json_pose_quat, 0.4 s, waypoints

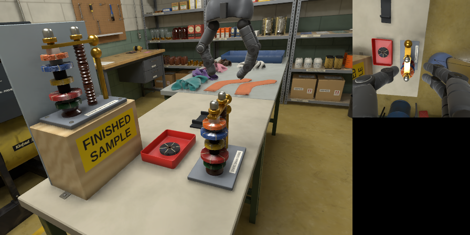R 483 -546 1180, 1 -1 -100, -93 37 -1, 58, tips 0 -42 177, 15 39 178, -15 39 178. Base. Camera 560 31 1306, 11 -91 -41, -99 -8 -8
{"arm": {"position": [0.483, -0.546, 1.180], "rotation": [0.001, 0.559, -0.829, 0.006], "gripper": 0.058, "thumb": [0.000, -0.042, 0.177], "index": [0.015, 0.039, 0.178], "middle": [-0.015, 0.039, 0.178]}, "base": [0.000, 0.000, 0.000]}

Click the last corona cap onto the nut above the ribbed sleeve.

{"arm": {"position": [0.464, -0.519, 1.228], "rotation": [0.002, 0.559, -0.829, 0.001], "gripper": 0.070, "thumb": [0.000, -0.047, 0.176], "index": [0.015, 0.045, 0.178], "middle": [-0.015, 0.046, 0.178]}}
